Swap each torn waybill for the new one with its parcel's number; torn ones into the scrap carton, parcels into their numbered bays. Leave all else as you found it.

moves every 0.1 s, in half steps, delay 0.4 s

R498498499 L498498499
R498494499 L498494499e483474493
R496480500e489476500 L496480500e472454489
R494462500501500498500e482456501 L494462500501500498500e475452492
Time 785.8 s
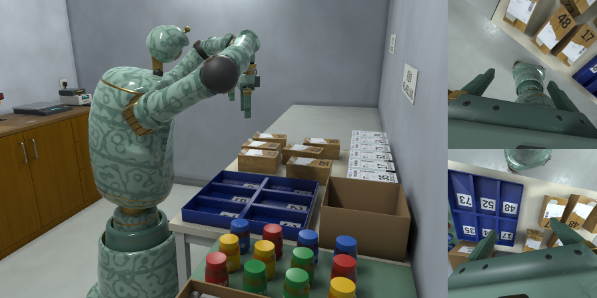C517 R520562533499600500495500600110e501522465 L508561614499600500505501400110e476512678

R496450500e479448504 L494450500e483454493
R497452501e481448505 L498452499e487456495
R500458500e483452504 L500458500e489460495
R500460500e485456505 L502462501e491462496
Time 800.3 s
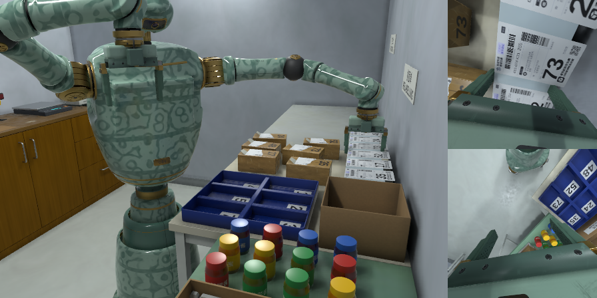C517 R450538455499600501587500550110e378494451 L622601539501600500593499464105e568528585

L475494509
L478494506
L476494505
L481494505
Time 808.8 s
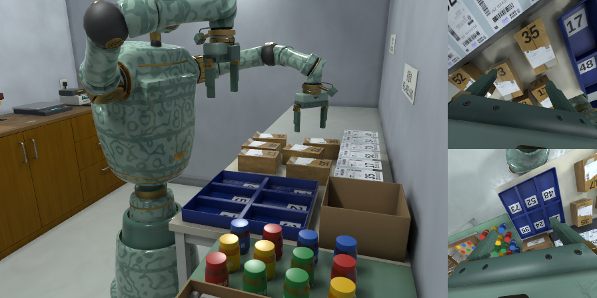C517 R503538482499600500549500587110e443493443 L577581551500600500409500459101e550516618

L496498466501506498500e500496468 B499500516
L496498468498506499500e501498472 B500500515
L497500471498506499500 B500500514
L497500475500504500500 B500500513
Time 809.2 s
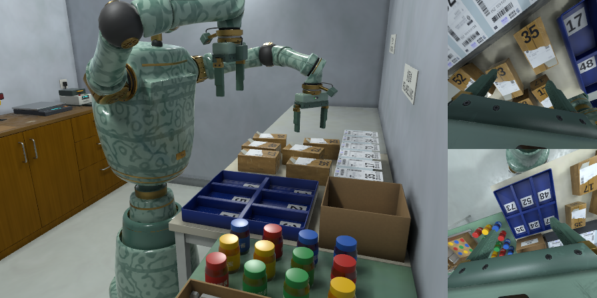C517 R508538487499600500544500590110e450493444 L577581551499600500409500459101e548517617

L496498477500504500500 B500500512
L496498479500504500500 B500500510
L497498481500504500500 B500500509
L496498483500504500500 B500500508
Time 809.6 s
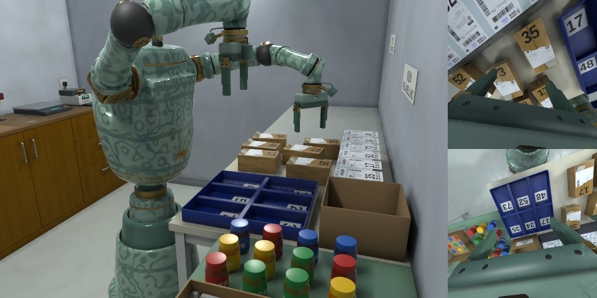C517 R512538491499600500540500592110e455493445 L577581551500600500409500459101e546516616

L497498486 B500500507
L498498488500502500500 B500500505
L499498491 B500500504
L498500495 B500500503
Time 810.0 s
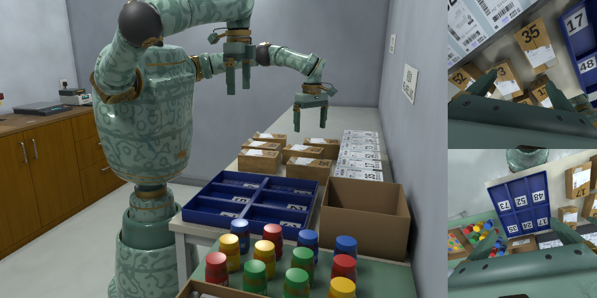C517 R514538493499600500537500593110e459493446 L577581551500600500409500459101e544517616

hold
hold
L500498500
hold
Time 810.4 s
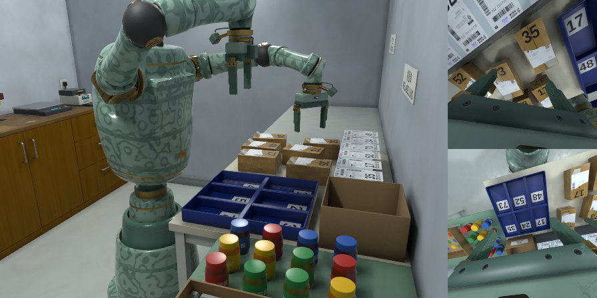C517 R515538495499600500536500593110e461493447 L577581551500600500409500459101e544517615

hold
hold
hold
R500500504503500499500
R502502512507502499500
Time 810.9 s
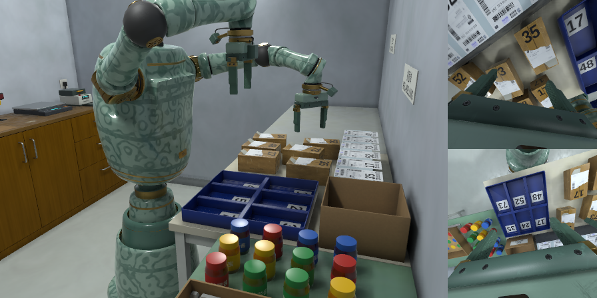C517 R515538495499600500535500594110e462493447 L577581551500600500409500459101e543517615

R501506518510502497500e501504498
R504508523514502497500e502508496
R504506532519504497500e502512494
R505506541522506498500e507518494
R506506548529508499500e506522491
R506504554535512499500e501524487
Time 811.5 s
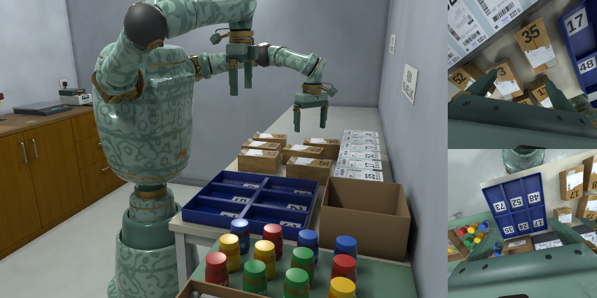C517 R516539497500600504536496593110e462494446 L577581551500600500409500459101e543517615

R506496561539514499500e501526487
R504490569545518501500e502532486
R503482572550522505500e503536486
R504470575556524510500e500536485
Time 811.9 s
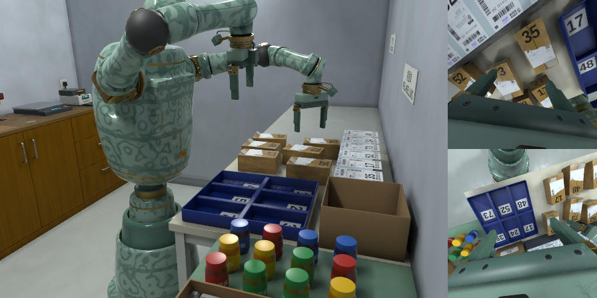C517 R517540506502598521540480589110e463498445 L577581551500600500409500459101e543517615

R507458574561528514500e499536487
R509446568565532520500e499538487
R512434561569536526500e494544483
R516420550573538532500e493542484
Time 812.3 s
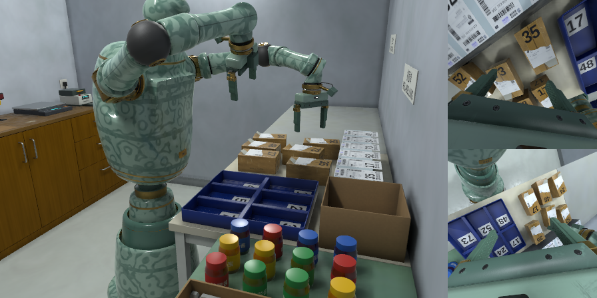C517 R518539520506586550552454572110e464504442 L577581551500600500409500459101e543517615

R525412534579538539500e492546484
R534408516581538546500
R543406496583538551500
R550410477584538554500
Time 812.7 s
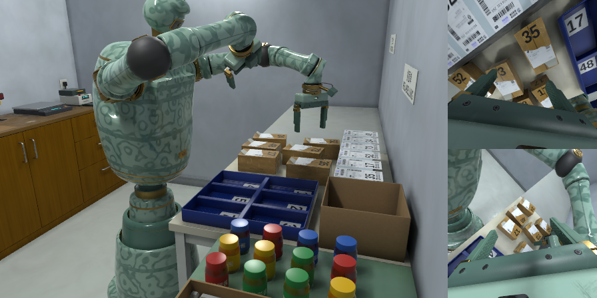C517 R521525537514550586576439523110e463514439 L577581551500600500409500459101e544517615

R559422461583538557500
R568440450581536561500
R574462439578536562500
R576486436574536562500e506528502
